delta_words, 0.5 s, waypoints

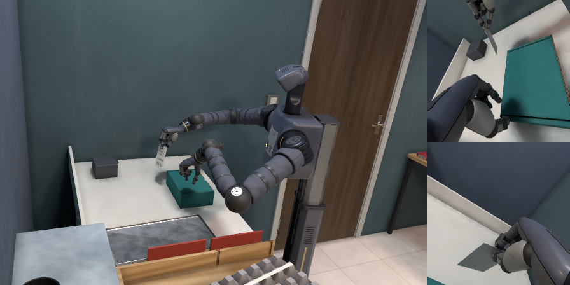R -178 738 1802, -37 89 -27, -84 -45 -32, 0, tips 15 41 123, 17 50 125, 6 45 63, -10 43 56, -22 42 51. L -25 795 1585, 0 100 0, 78 0 -62, 16, tips 15 -25 124, 15 -69 125, 7 -43 74, -10 -40 66, -22 -39 59. Base. Camera 932, 4 36 93, 99 -10 0

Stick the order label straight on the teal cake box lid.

R right 104 down 10 near 56 tipnear 5 cw 11 tipleft 20t504515494i504481492m500500500r500500500l501499501 L up 1 tipaway 0 open 1t500501500i500500500m500500500r500500499l500500500 B500500500
